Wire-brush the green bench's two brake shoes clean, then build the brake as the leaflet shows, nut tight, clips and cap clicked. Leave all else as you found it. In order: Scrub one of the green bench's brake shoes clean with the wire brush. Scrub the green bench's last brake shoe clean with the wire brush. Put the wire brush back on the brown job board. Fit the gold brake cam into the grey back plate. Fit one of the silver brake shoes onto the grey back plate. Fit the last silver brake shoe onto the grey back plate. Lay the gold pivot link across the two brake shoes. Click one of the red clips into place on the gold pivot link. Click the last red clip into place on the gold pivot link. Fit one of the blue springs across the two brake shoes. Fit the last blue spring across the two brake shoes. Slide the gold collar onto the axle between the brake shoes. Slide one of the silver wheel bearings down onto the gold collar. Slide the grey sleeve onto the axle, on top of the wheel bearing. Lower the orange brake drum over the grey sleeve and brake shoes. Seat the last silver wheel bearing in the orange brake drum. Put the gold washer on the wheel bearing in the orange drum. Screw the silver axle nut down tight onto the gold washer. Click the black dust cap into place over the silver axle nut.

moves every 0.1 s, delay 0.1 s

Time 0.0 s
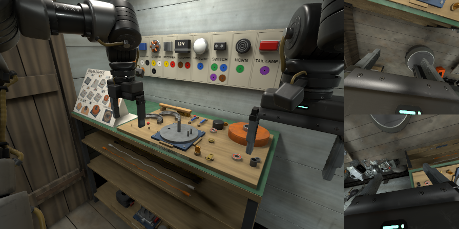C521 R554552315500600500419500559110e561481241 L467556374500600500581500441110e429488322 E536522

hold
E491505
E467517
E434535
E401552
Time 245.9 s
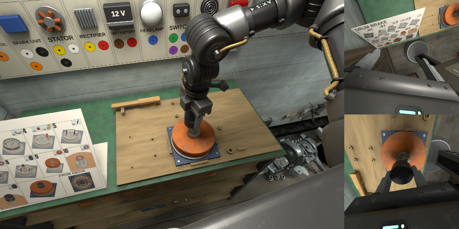C550 R519619339500600501545501411053e575525346 L396538282509597520596496474110e379480203 E482550

R498515495
R500510500
hold
hold
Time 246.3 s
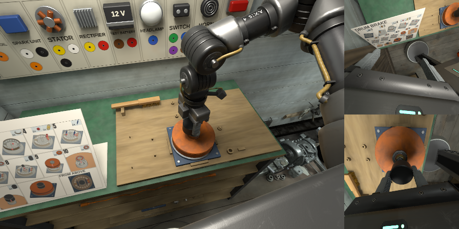C550 R518625337500600500545500411053e572528347 L396539282509597520596496474110e379480203 E482550

hold
hold
hold
hold
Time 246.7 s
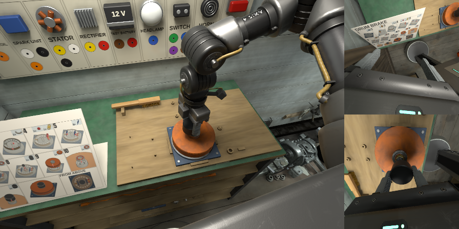C550 R518624337500600500545500411053e572529347 L396539282509597520596496474110e379481203 E482550

hold
hold
R505504502
R510509505
R512513507
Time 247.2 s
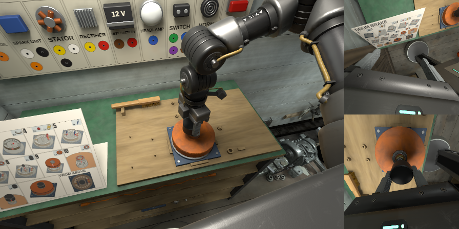C550 R519625338500600500545500411053e573529348 L396539282509597520596496474110e379481203 E482550

R511513506
R507512504
R502511501
R499508499
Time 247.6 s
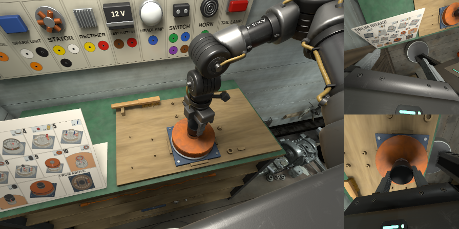C550 R523630340500600500545500411053e577533348 L396539282509597520596496474110e379480203 E482550

R499505500
R500504500
R501503500
hold
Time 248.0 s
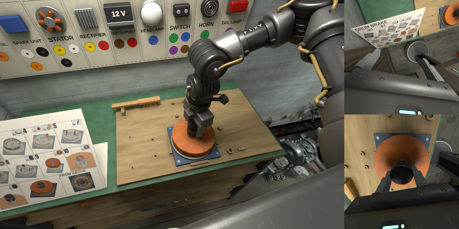C550 R523633340500600500545500411053e577536348 L396539282509597520596496474110e379481203 E482550

R500500500
hold
R500500500500499499500
hold
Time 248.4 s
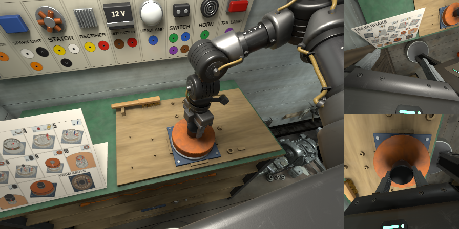C550 R523634340500600500545500411053e577536349 L396539282509597520596496474110e379481203 E482550

hold
R500500500
R500503500
R500506500
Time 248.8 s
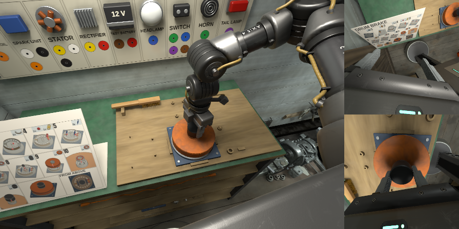C550 R523634340501600500546500411053e576536349 L396539282509597520596496474110e379481203 E482550

R500507500
R500506500
R500509500
R501512500
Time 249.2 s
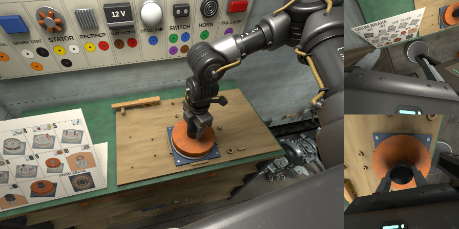C550 R523635340501600500546500411053e576537349 L396539282509597521596496474110e379481204 E482550

R501513500
R501515500
R501516500
R501517500
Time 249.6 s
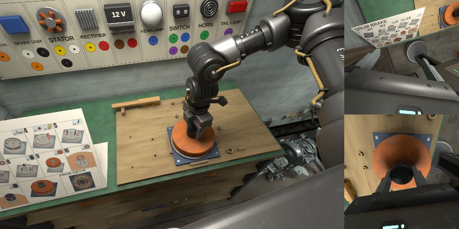C549 R523636341500600500546500411053e576538350 L396539282509597521596496474110e379481204 E482550

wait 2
R501512500
R501507500
R501504500
R501502500500500500512
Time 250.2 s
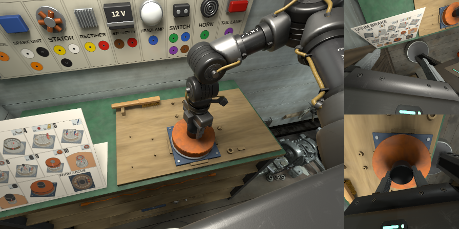C550 R523635340500600500546500411053e576538349 L396539282509597520596496474110e379481204 E482550

hold
hold
R500500500
hold
hold
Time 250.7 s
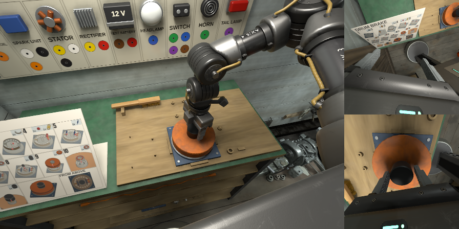C550 R523636340500600500546500411065e576538349 L396538282509597520596496474110e379480203 E482550

R500488500
R501475500
R505464502
R512462505
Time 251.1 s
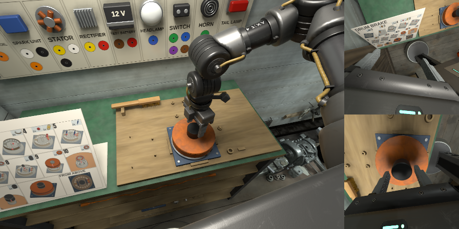C550 R524629340500600500546500411065e577534348 L396539282509597520596496474110e379480203 E482550

R526469511e532478487
R538479516e540487485
R538487517e538492485
R531492515e529497488
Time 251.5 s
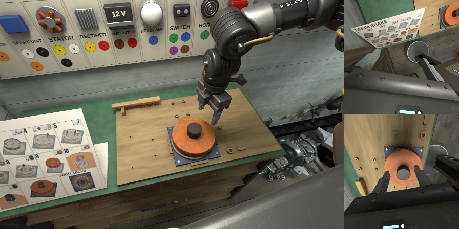C550 R535617345500600500546500411065e590526343 L396539282509597520596496474110e379480203 E482550

R520494510
R512496506
R506498503
hold
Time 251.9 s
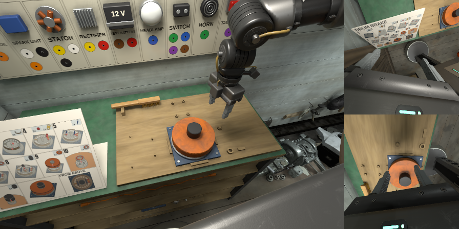C550 R543614349500600500546500411065e599525339 L396538282509597520596496474110e379480203 E482550

R501500500
R501500500
hold
hold
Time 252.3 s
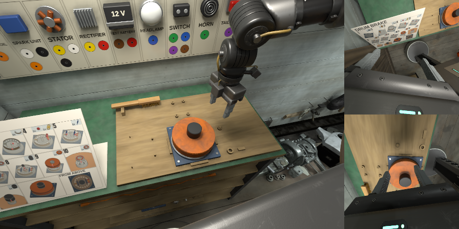C550 R544614349500600500546500411065e600525338 L396538282509597520596496474110e379480203 E482550

hold
hold
hold
hold
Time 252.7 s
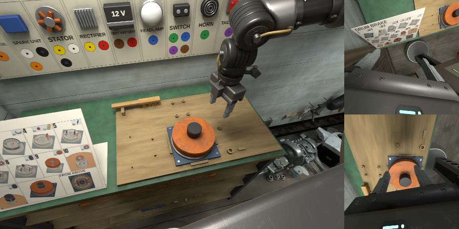C550 R544614349500600500546500411065e600525338 L396538282509597520596496474110e379480203 E482550

hold
hold
hold
hold
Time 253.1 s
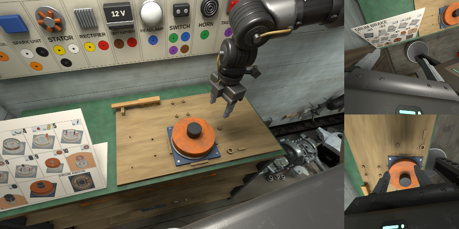C550 R544614349500600500546500411065e600525338 L396538282509597520596496474110e379480203 E482550

done
